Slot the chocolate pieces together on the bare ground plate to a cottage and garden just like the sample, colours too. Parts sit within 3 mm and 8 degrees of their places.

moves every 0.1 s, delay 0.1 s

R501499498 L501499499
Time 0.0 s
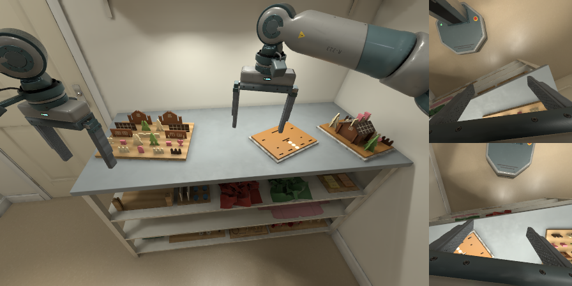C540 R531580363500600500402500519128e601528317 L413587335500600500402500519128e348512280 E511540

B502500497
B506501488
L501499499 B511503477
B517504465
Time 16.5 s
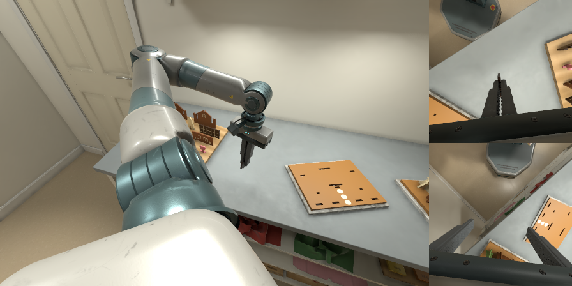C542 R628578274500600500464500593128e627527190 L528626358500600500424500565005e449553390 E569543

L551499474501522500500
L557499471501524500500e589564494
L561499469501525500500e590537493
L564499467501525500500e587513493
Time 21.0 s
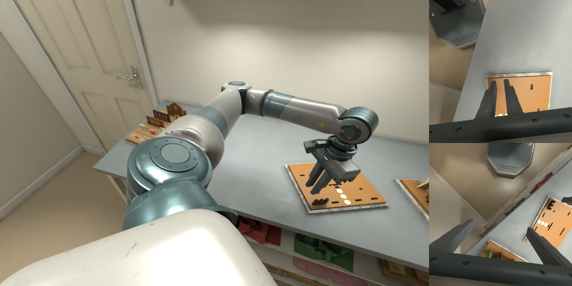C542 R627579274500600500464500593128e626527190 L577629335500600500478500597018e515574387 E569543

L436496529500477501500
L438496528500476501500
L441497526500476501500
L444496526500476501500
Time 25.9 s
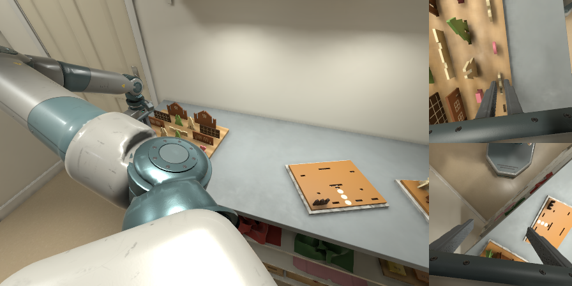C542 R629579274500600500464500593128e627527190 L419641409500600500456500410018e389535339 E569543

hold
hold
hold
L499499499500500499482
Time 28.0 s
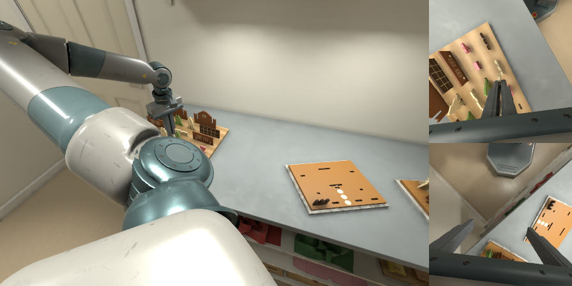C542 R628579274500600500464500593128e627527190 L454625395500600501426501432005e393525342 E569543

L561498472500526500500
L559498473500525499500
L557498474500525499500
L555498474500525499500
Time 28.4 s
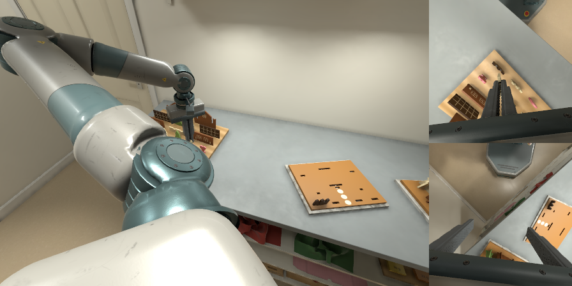C542 R628579274500600500464500593128e627527190 L475624386500600501410500456005e400527353 E569543

L554499475500526499500
L553499475500526500500
L553499476500525500500e539524541
L552498476500525500500
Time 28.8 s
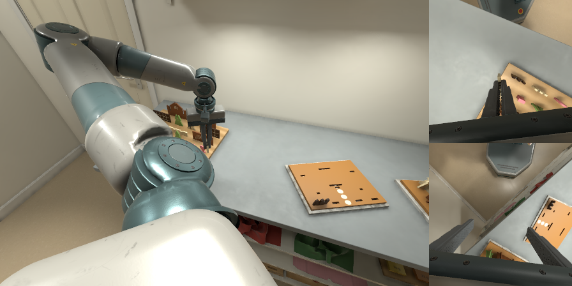C542 R628579274500600500464500593128e627527190 L492624378500600501401500484005e410531365 E569543

L552498476500525499500
L551498476500526499500
L551498476500526500500
L551498477500526500500
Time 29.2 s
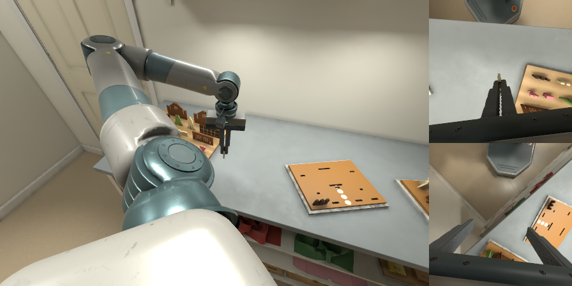C542 R628579274500600500464500593128e627527190 L510624371501600501401501513005e424540378 E569543

L551498477500525500500
L551498476500525500500
L552498476500525500500
L553498476500525499500
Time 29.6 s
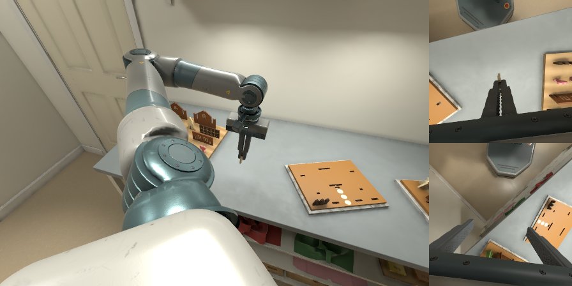C542 R628579274500600500464500593128e627527190 L526624363500600501409500541005e443550388 E569543

L553498475500525499500
L554498475500526499500
L555498474500526500500e573526507
L556498474501526500500
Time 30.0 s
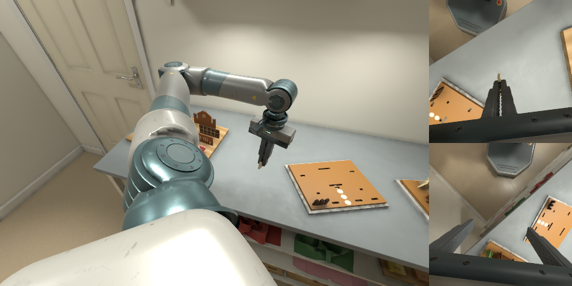C542 R628579274500600500464500593128e627527190 L544623356501600500424500566005e465561394 E569543

L558498474501525500500
L560498473501525499500
L562498471500525499500
L564498470500525499500
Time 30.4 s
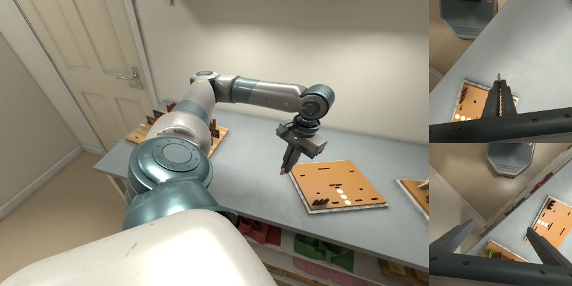C542 R628579274500600500464500593128e626527190 L563623348500600500446500584005e490568394 E569543

L566498470500524499500
L567499470501523499500
L567501469501521499500e572498473
L566508470501519499500e565493473
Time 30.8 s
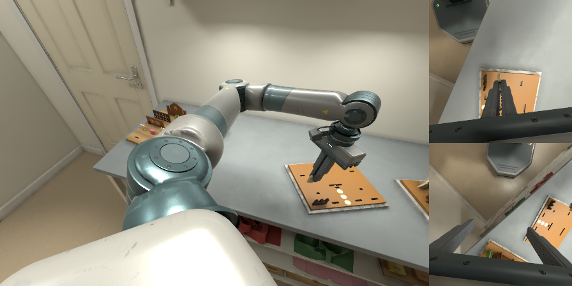C542 R628579274500600500464500593128e626527190 L585623338500600500471500596005e514573388 E569543

L561516472500516499500e557497472
L545528479500511499500
L526536487500506499500
L511535494
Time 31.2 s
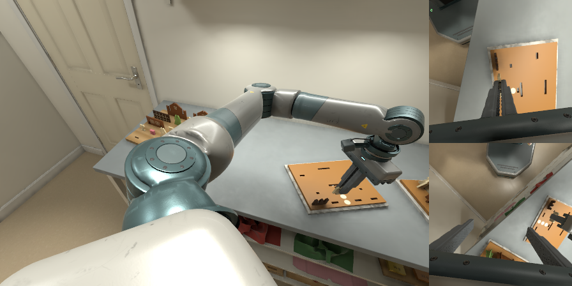C542 R627579274500600500464500593128e626527190 L603629330500600500488500599005e533572379 E569543

L503527498500501499500
L500515499
L499507499
hold
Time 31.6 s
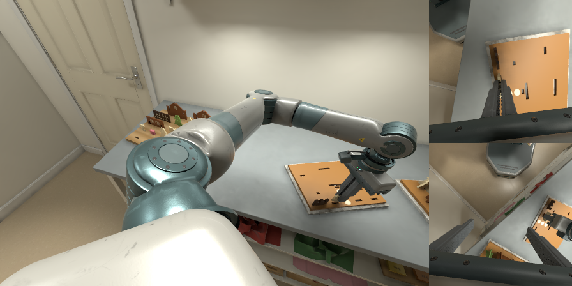C542 R627579274500600500464500593128e626527190 L605638329501600500490500599005e535577377 E569543

hold
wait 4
L499500500
L499502500
L499504500
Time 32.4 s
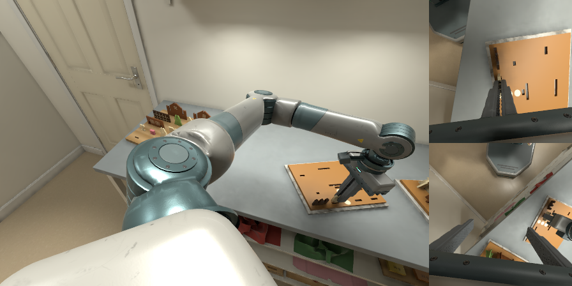C542 R627579274500600500464500593128e626527190 L605638330501600500490500599005e535577377 E569543

L499505499
L499506499
L499506499
L500506499
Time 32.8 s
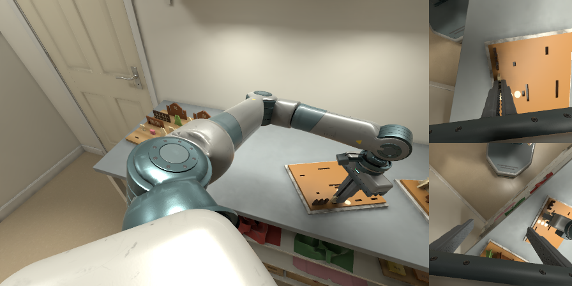C542 R627579274500600500464500593128e626527190 L605640330501600500490500599005e534578377 E569543

L500506499
hold
hold
hold
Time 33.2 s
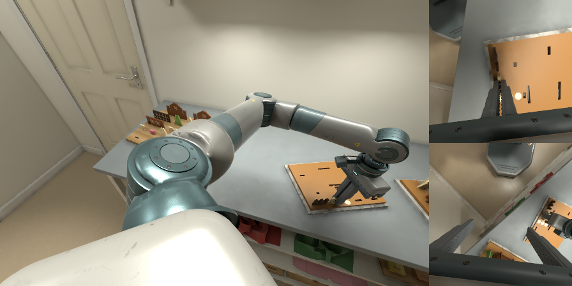C542 R627579274500600500464500593128e626527190 L605643330501600500490500599005e534579377 E569543

L499499498500500499513
hold
hold
L499499499
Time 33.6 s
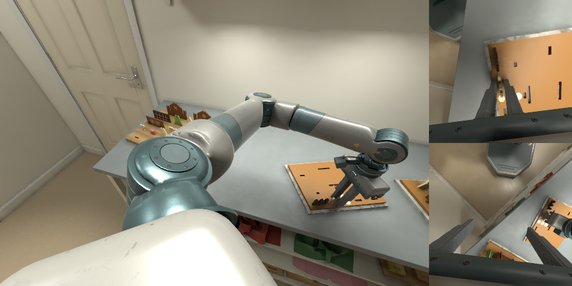C542 R627579274500600500464500593128e626527190 L605643330501600500490500599018e534579377 E569543

L499497499
L499489499
L498478500
L490467503500497500500
L479462507500494500500
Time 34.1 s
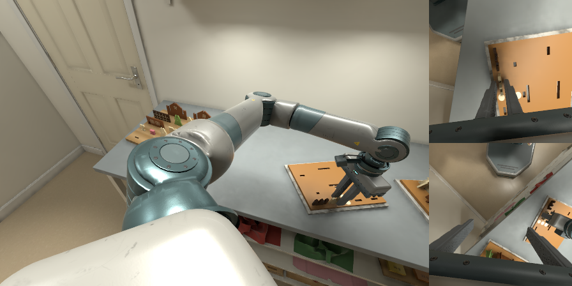C542 R627579274500600500464500593128e626527190 L605640330501600500490500599018e534578377 E569543

L461467514500488501500
L448476520500483500500
L439486523500479501500
L438491524500476501500
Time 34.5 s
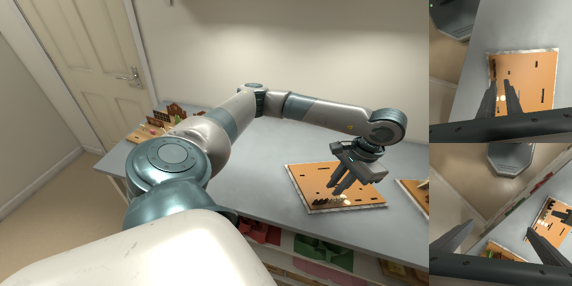C542 R627579274500600500464500593128e626527190 L595630334502600500479500598018e526573383 E569543

L441494522500475501500
L445495521500475501500
L448495519500475501500
L450495518500475501500
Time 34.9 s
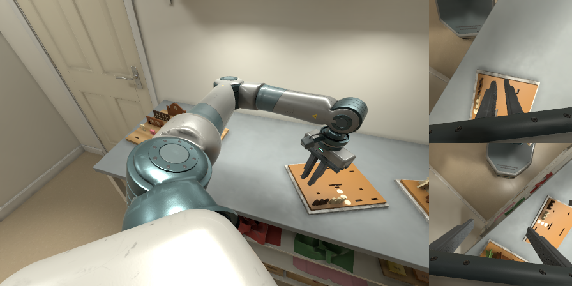C542 R628579274500600500464500593128e626527190 L576627341502600501453500588018e507571390 E569543

L452495517500475501500
L454496517500475500500
L455496517500475500500
L456496516500475500500
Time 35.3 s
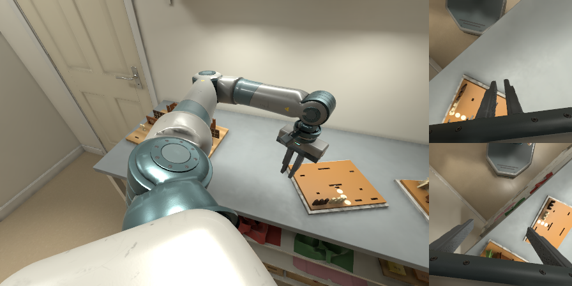C542 R628579274500600500464500593128e626527190 L560626348501600501430500571018e489567394 E569543

L457496516499475501500
L457496516500475501500
L458495516500475501500
L458495515500475500500
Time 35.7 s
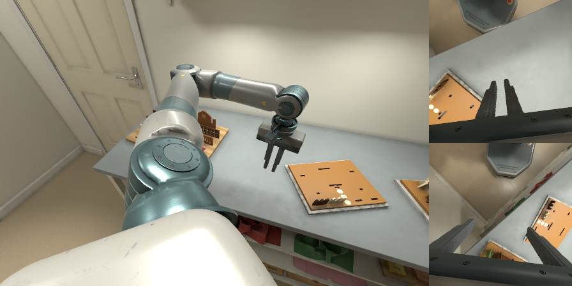C542 R628579274500600500464500593128e626527190 L546625354501600501413501549018e472563394 E569543

L458496515500475500500
L459496515500475500500
L459496515500475500500
L459496515500475501500
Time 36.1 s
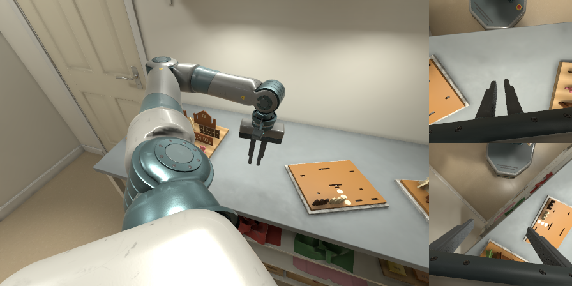C542 R628579274500600500464500593128e627527190 L533624359501600501402501522018e454556392 E569543

L459496515500475501500
L459495515500475500500e452481480
L458495515500475500500e453481477
L458495515500475500500
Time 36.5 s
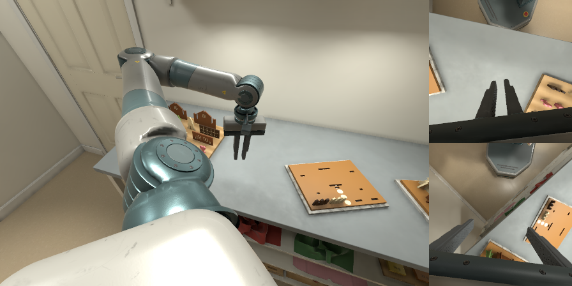C542 R628579274500600500464500593128e627527190 L520623364500600501400500494018e438548386 E569543

L456496515500475500500
L456496516500475500500
L455496517500475500500
L454496517500475500500
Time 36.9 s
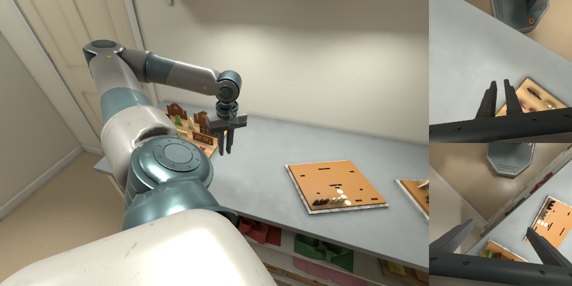C542 R628579274500600500464500593128e627527190 L506622370500600501406501466018e422541377 E569543

L453495517500475500500
L451495518500475500500
L449495519500475501500
L447495520500476501500e466487461
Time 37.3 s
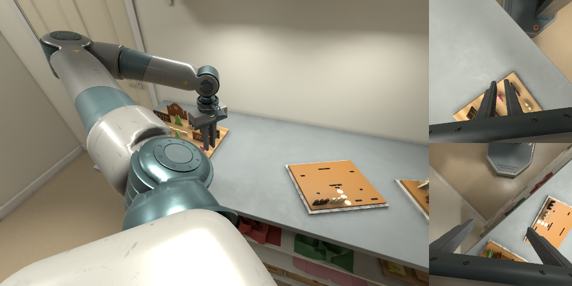C542 R628579274500600500464500593128e627527190 L491621376500600500420500440018e408534365 E569543

L443495522500475501500e468490460
L440496523500476500500
L441498522500478500500
L446502520500482500500
